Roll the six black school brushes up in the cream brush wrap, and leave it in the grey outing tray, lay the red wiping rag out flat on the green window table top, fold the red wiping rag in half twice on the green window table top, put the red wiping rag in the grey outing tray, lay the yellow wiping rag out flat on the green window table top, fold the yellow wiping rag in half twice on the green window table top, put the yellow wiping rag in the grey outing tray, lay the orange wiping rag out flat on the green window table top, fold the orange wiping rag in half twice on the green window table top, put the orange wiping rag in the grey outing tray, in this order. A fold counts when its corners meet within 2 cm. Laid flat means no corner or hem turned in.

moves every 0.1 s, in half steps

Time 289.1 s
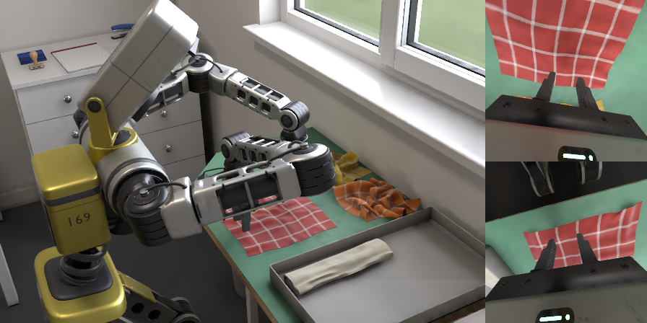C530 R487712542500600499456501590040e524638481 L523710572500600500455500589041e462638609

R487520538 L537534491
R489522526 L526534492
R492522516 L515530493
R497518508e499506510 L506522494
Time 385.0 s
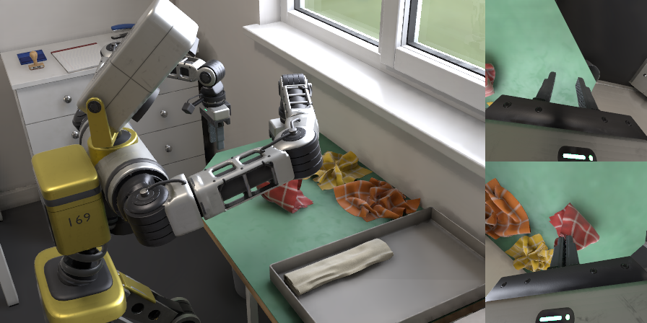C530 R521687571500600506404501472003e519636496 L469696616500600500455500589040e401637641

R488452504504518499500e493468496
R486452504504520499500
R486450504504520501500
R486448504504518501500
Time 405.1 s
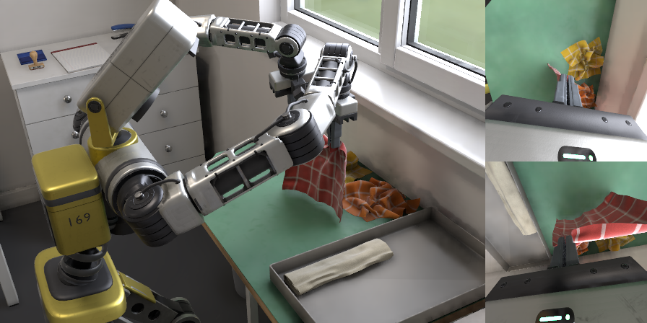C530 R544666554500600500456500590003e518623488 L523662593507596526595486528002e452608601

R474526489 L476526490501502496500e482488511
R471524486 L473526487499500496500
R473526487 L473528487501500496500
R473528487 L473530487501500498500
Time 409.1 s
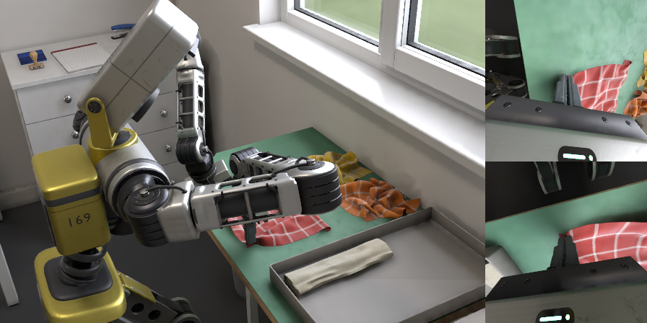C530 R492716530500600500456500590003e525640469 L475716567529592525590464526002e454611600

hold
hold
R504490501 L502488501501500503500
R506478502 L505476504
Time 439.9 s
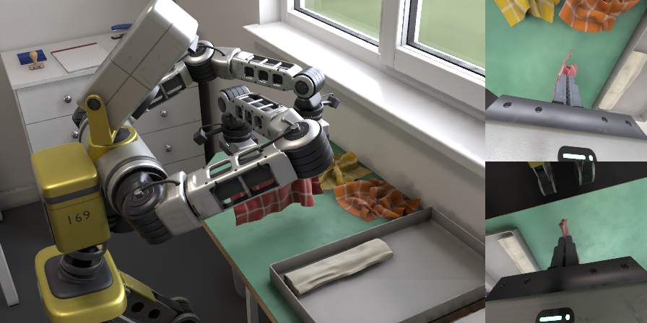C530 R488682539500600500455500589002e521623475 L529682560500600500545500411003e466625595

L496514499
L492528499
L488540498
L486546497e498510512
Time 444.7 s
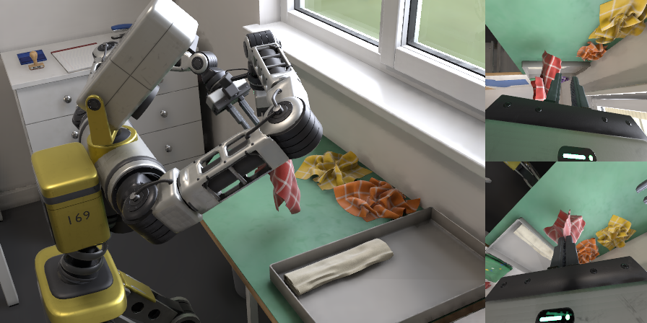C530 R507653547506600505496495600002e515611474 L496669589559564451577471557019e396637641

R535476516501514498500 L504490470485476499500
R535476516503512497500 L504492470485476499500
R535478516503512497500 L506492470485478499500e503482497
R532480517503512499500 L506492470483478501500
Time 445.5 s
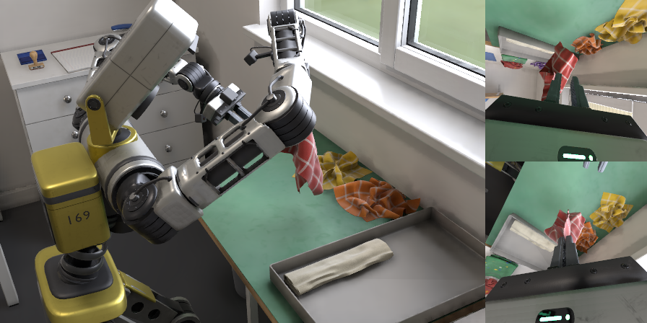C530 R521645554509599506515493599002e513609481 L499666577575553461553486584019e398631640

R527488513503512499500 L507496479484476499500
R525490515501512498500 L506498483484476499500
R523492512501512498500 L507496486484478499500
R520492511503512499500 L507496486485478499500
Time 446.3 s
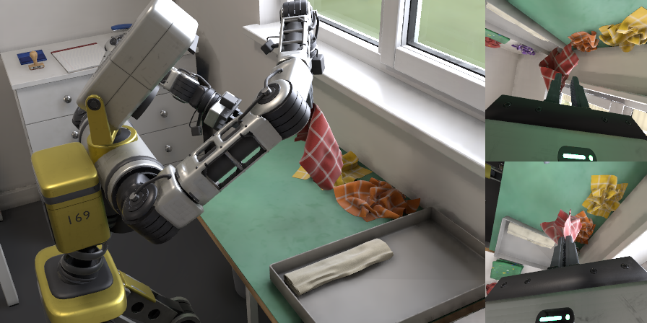C530 R529641558513599506531490595002e511609487 L501665572584547472532500595019e406632640

hold
hold
hold
hold
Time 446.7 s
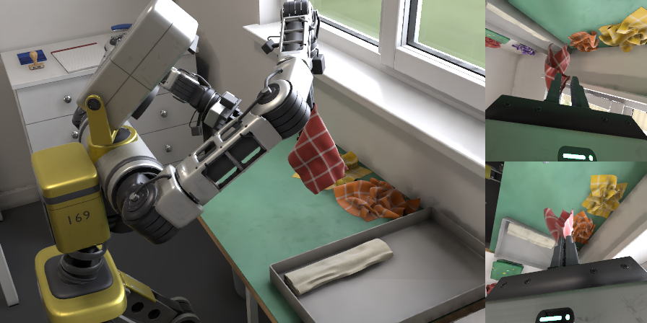C530 R530641558513599506531490595002e511609487 L501665572584547472532500595019e406632640

hold
hold
hold
hold
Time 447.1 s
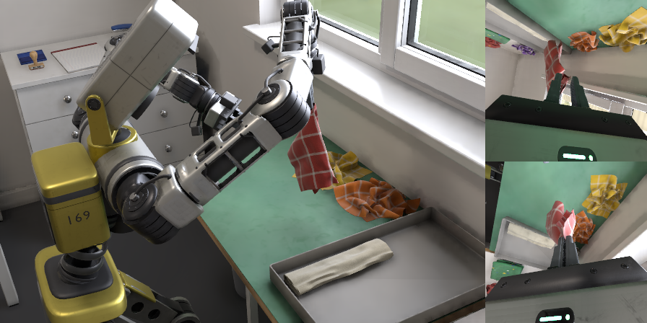C530 R530641558513599506531490595002e511609487 L501665572584547472532500595019e406632640

hold
hold
hold
hold
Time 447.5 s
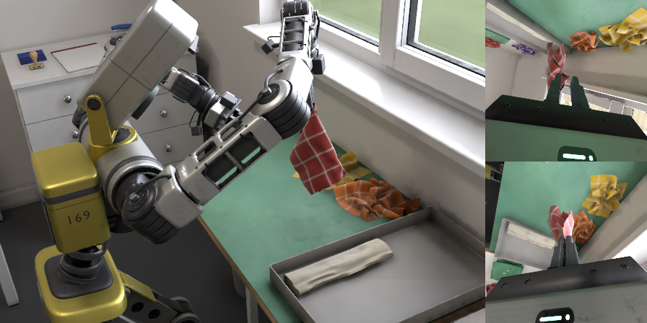C530 R530641558513599506531490595002e511609487 L501665572584547472532500595019e405632640

hold
hold
hold
hold
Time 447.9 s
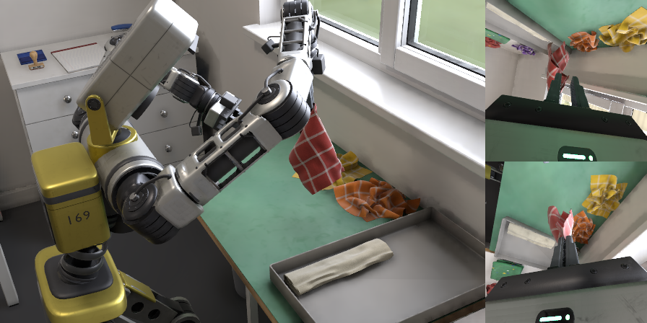C530 R530641558513599506531490595002e511609487 L501665572584547472532500595019e405632640

hold
hold
hold
hold
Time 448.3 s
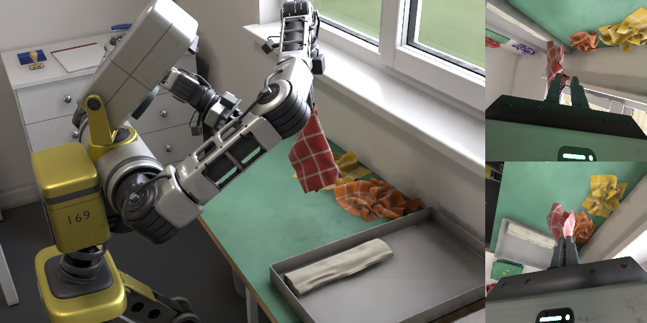C530 R530641558513599506531490595002e511609487 L501665572584547472532500595019e406632640

hold
hold
hold
hold
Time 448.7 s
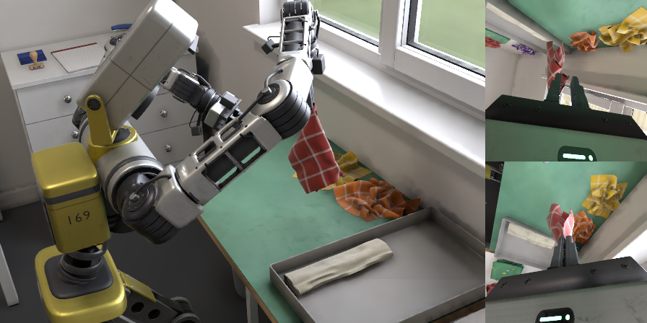C530 R530641558513599506531490595002e511609487 L501665572584547472532500595019e406632640

hold
hold
hold
hold
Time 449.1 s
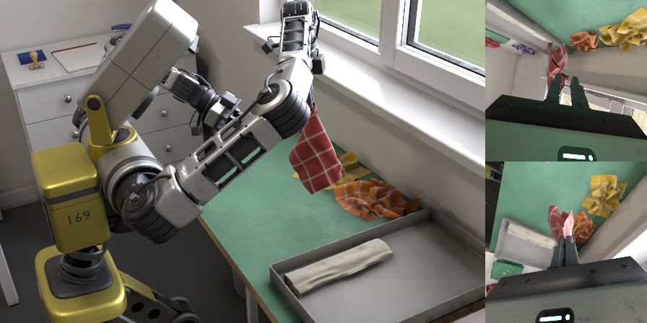C530 R530641558513599506531490595002e511609487 L501665572584547472532500595019e406632640

hold
hold
hold
hold
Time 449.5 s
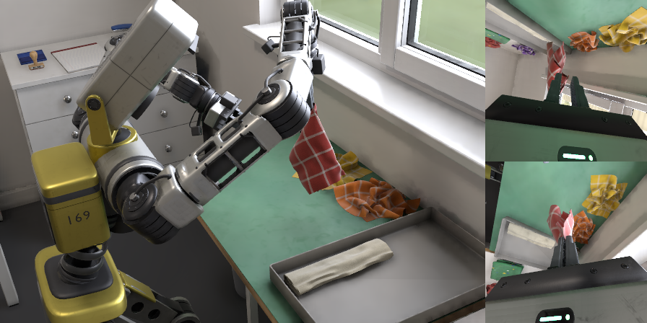C530 R530641558513599506531490595002e511609487 L501665572584547472532500595019e406632640

hold
hold
hold
hold
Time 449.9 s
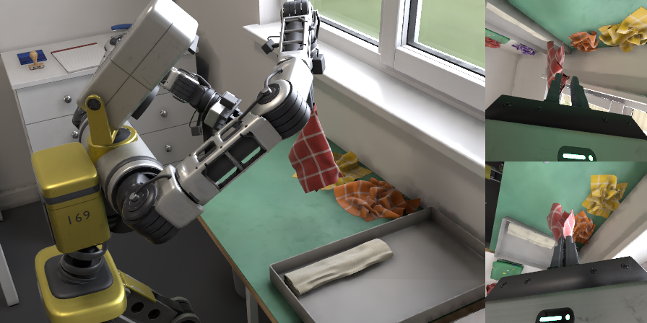C530 R530641558513599506531490595002e511609487 L501665572584547472532500595019e406632640

hold
hold
hold
hold
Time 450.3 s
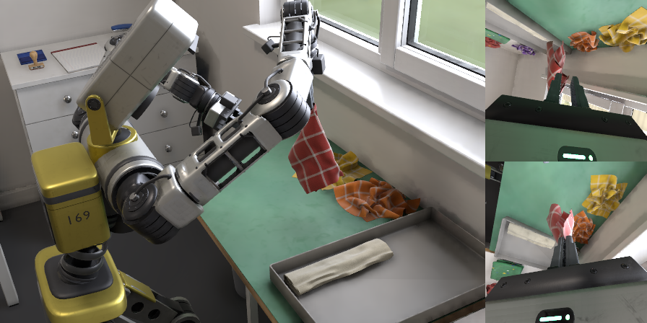C530 R530641558513599506531490595002e511609487 L501665572584547472532500595019e406632640

hold
hold
hold
hold
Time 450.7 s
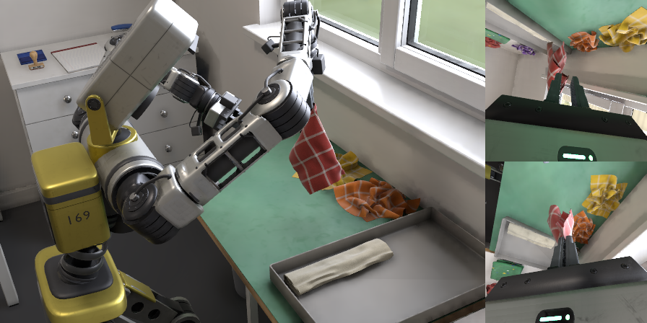C530 R530641558513599506531490595002e511609487 L501665572584547472532500595019e406632640

hold
L507500498499498497500
L516500497498498495500
L522500497499498491500
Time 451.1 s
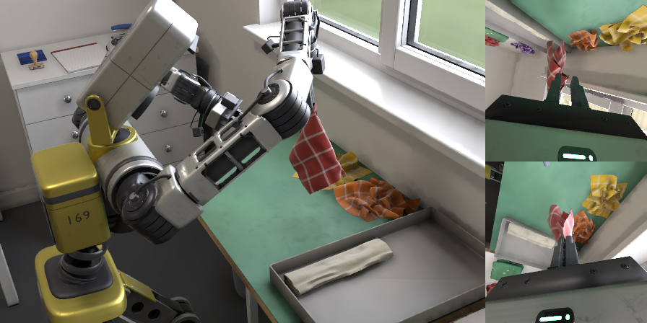C530 R530641558513599506531490595002e511609487 L502665572585545472531500595019e407633640

L527500496498496489497
L529500495496496486500e528514499
L531500496496496486500
L534500495494496485500
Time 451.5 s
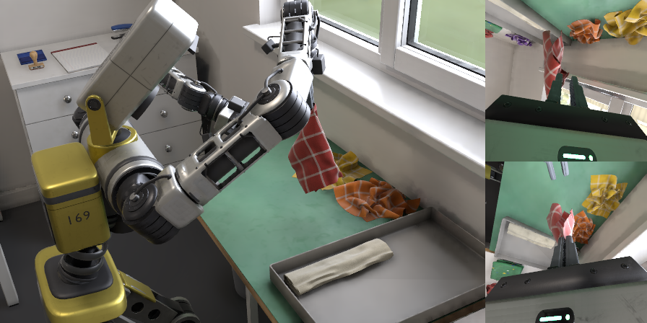C530 R530641558513599506531490595002e511609487 L508665571589537474528499596016e413636640

L534502495494496485500
L534502495497496484500
L534500495497496484500
L531500496496496486500
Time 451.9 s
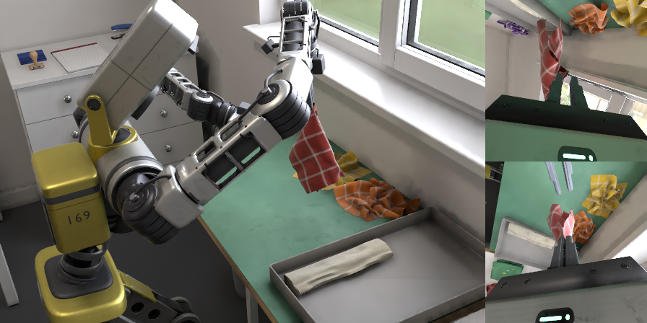C530 R530641558513599506531490595002e511609487 L516665570594526476525499597016e420643639

L527500496496496488500
L522500497497496490500
L518502498498498493500
L515500499
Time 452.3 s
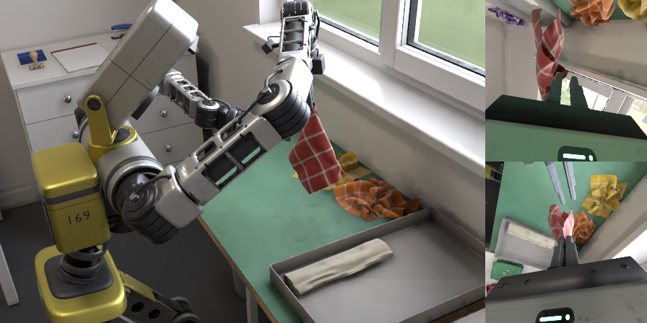C530 R530641558513599506531490595002e511609487 L521665569596518477523500597016e424648638

L514500496499500497500
L516502495
L518504496
L521504494
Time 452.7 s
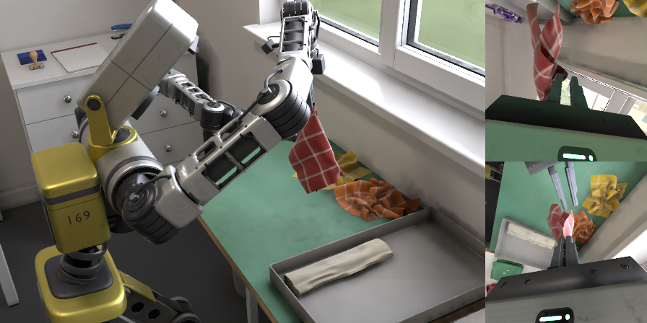C530 R530641558513599506531490595002e511609487 L524666568596517477523500597016e427649637

L523504493
L523502495
L520502496
L516502495500500500497e515494493
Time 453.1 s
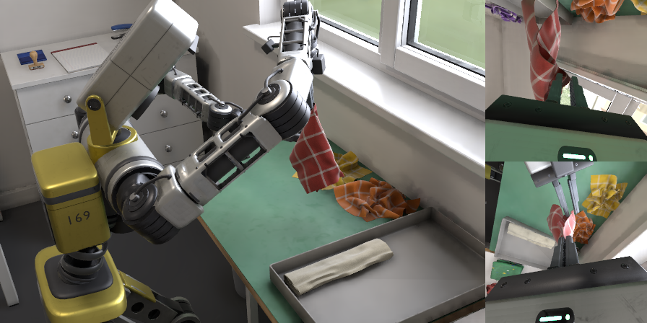C530 R530641558513599506531490595002e511609487 L529666567596517477523500597016e431650636

Re496494499 L514502496500500500509
hold
hold
hold
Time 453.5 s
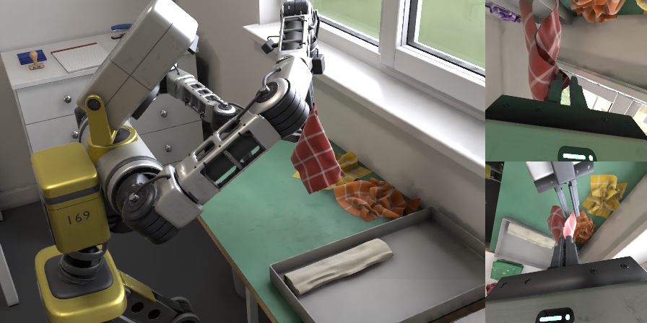C530 R530641558513599506531490595002e510608487 L531666567596517477523500597015e433649635

L500500500500500500493
L500500500500500500493
L500500500500500500493
hold
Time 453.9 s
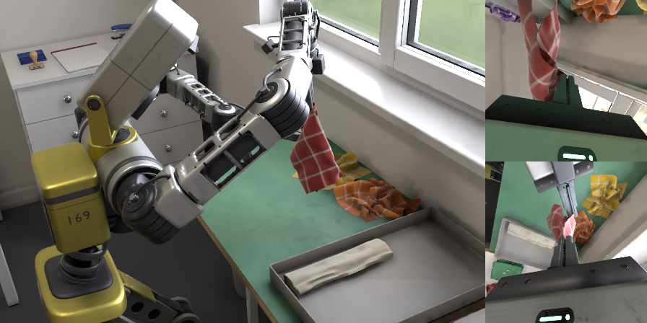C530 R530641558513599506531490595002e510608487 L531667567596517477523500597003e433649635

L500500500500500500495
hold
hold
hold
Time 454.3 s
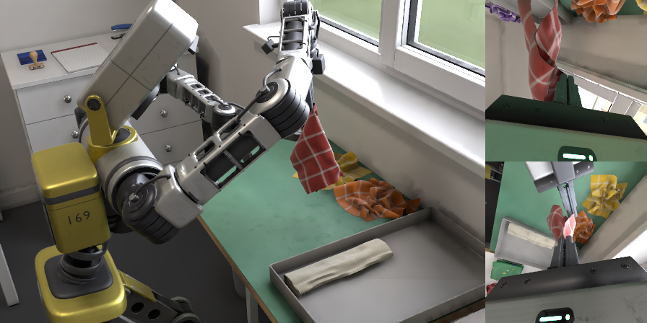C530 R530641558513599506531490595002e510608487 L531667567596517477523500597002e433649635

hold
hold
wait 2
R505512487
R507524473
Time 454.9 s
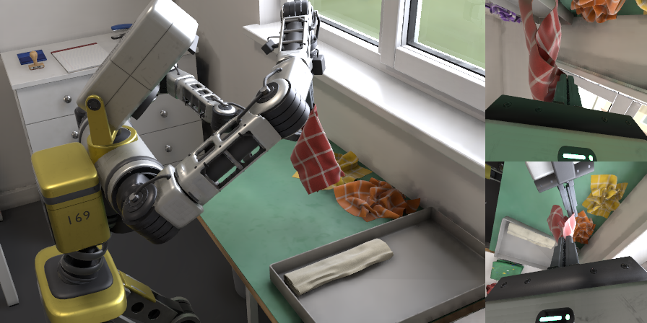C530 R530642557513599506531490595002e511609486 L531667567596517477523500597002e433649635

R510530465
R509528467500500500523
R507516479
hold
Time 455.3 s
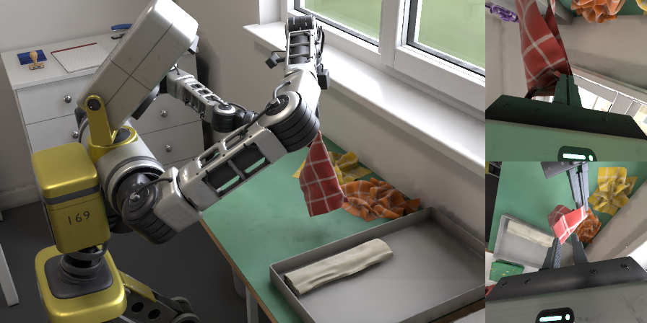C530 R532647551513599506531490595025e514611478 L531667567596517477523500597002e433649635

R500500500
R500500500500498500500
R501498496502492494500
R500494494506486489500
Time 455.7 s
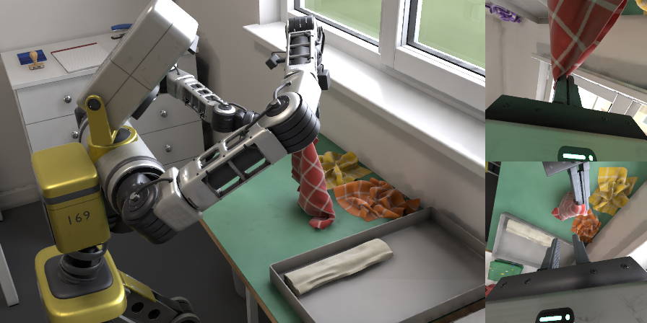C530 R532647551514599507529489595025e515611477 L531667567596517477523500597002e433649635

R499492491508484488500
R499492489508484488500
R500494487506482487500
R500494487506482487500
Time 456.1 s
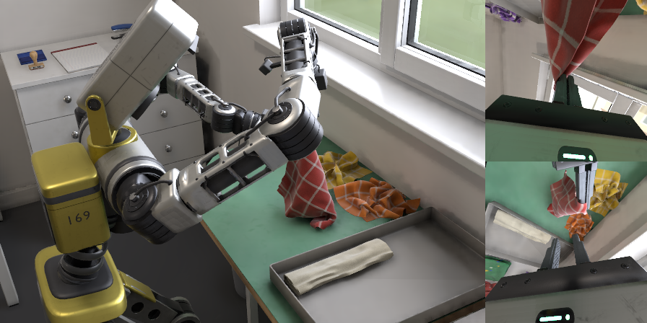C530 R532646548522596515515482597025e515611471 L531667567596517477523500597002e433649635

R501496485506482487500
R499496483506484487500 L500500500502500501500
R498498482508484488500e498502457 L499496502508506507500
R496500482508482488497 L497492501513512511500
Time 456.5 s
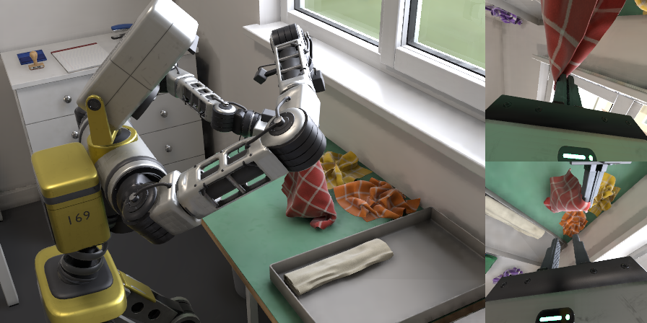C530 R532645545528593523501476597025e515612462 L531666567595520476525498597002e433647635

R494504481506482487500 L494490504517514512500
R496508482506482487500 L494490504519514513500
R495510484506482487500 L494488506518514515500
R493510483506484489500 L494486504516512514500
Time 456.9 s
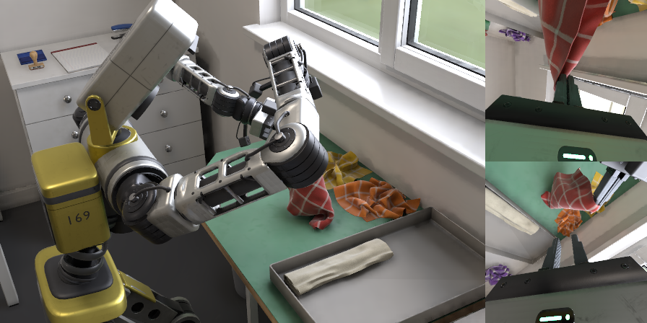C530 R531647541533589532485471595022e515615453 L530664568590532470535489593002e430633634

R495508490504490493500 L497490503510508508500e493472496
Le500522506
Le499548515
Le503550510
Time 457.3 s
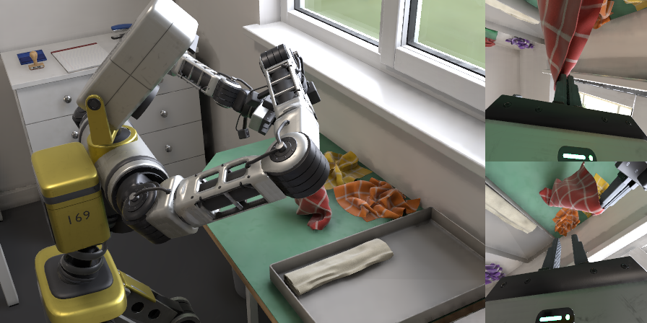C530 R530648540535587536480470593022e516616450 L529663568588536468539486591002e429634635

Le504552508
Le501558509
Le505560504
Le503556503
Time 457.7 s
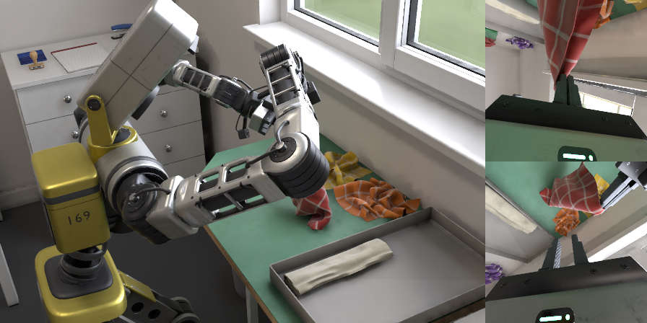C530 R530647540535587535480470593022e516616450 L529663568588536468539486591002e430645636

Le505556498
R499502497 L498500499502500501500e505550498
R496508494504492495500 L497492503509506505500e503510499
R493514489506486489500 L494486504514512509500
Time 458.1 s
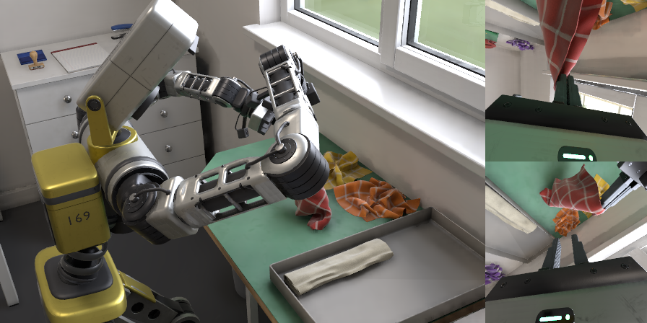C530 R530648539535586537478469593022e515617449 L529663568586539468541484590002e431654636

R492516487508484488500 L494480506517514512500
R491522489506482487500 L491484508518512515500
R491522490506482487500 L491482508518512515500
R491522490506482487500 L491480508519514513500
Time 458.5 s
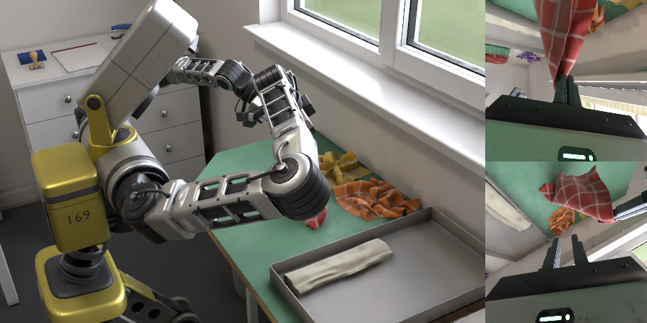C530 R528652537538581546464468587022e515622441 L527659570579551466551478583002e431645636

R492524493508482488500 L493478508517514512500
R491524495508482488500 L493478508517514512500
R491524497506484487500 L491478508518514515500
R491524497507484486500 L491478508518514515500
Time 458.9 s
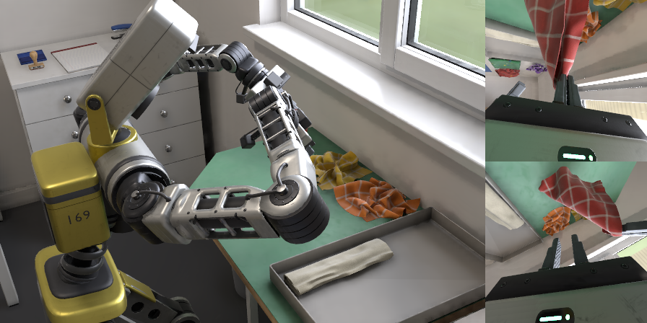C530 R526657536538574555450467580022e514627435 L525654572570563465561473574002e432639634

R490526499508482488500 L493478508517514512500
R492526499508482488500 L493476508517514512500
R491526501506482487500 L493476508519514513500
R491524501506484487500 L493476508519514513500
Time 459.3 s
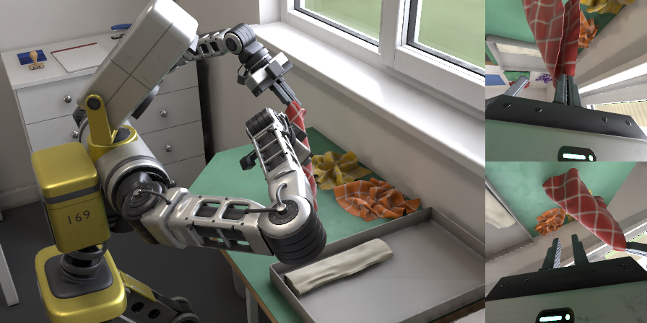C530 R524663536537567564437468570022e513633429 L524649573560573467571470564002e436633631

R492524504506484487500 L493476508516512514500
R492524506506482487500 L493476508516512514500
R492524506508482488500 L494478506519514513500
R494522506508482488497 L494478506519514513500
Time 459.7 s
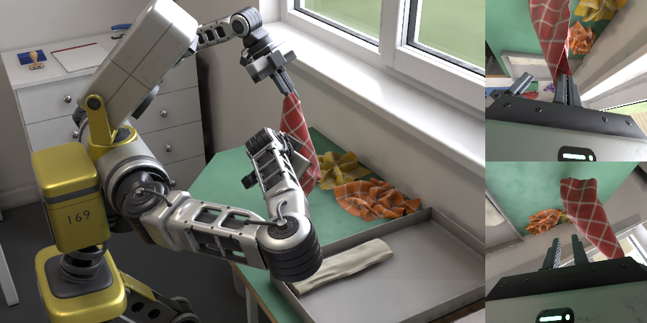C530 R522668537535560572426471560022e511639425 L522644575549583472580470552002e440627627

R494522506506482487500 L496478507517514512500
R493522508506484487500 L497478508517514512500
R494520511508484488500 L496480507519512513500
R495520509508482488500 L496482507519512513500e517468468
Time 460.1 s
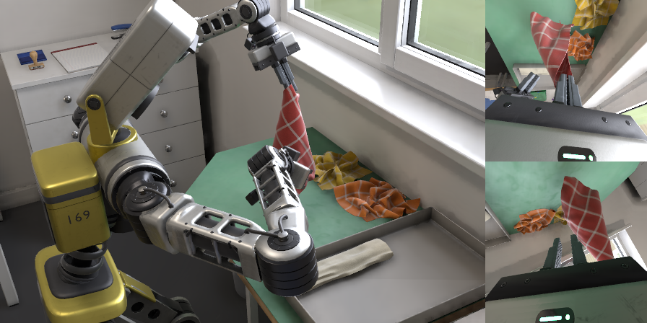C530 R521673539530553579416475549019e510643423 L521639576538590479587472540002e444622621

R497518509506482487500e494510492 L496482505517514512500e515468467
R496516511506482487500e498506495 L496482505516514514500
R496514511509484486500 L496484505518514515500
R496516511508484488500 L498486506519514513500
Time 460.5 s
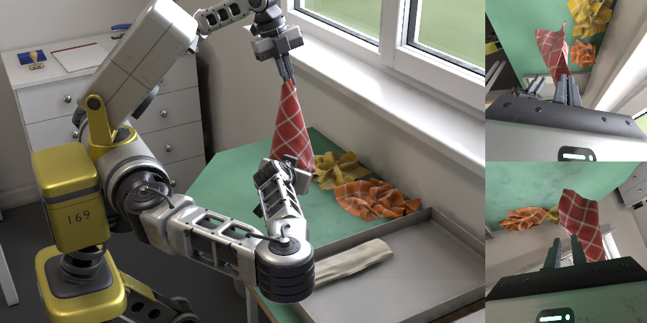C530 R520676541524546585409482536019e510645422 L520636578527595487593477527002e448616614

R496514511506482487500 L499486504519512513500
R496512511506482487500 L499486504517512512500
R499512510508484488500 L499490504517514512500
R499510510508484488500 L499492504517512512500e510480463
